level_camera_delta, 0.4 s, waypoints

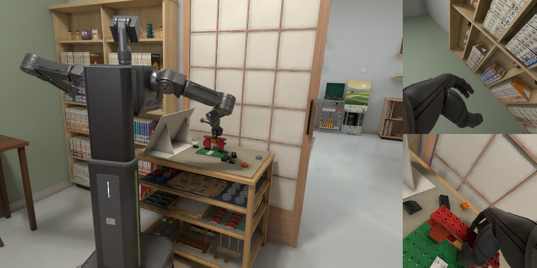R 103 474 1682, -4 100 0, 44 2 90, 17, tips 14 18 91, 15 57 92, 5 38 52, -8 35 47, -18 35 43. L -881 232 1808, -34 71 62, 33 71 -62, 41, tips 13 -12 104, 20 -66 105, 5 -66 105, -8 -33 55, -18 -33 50. Base. Camera 578, 1 25 97, 100 -3 0

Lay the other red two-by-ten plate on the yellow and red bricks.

R500503498500500500485t500510496i502488495m500500500r500499500l500500500 L501500501500500500501t500500500l501500500 B500500500
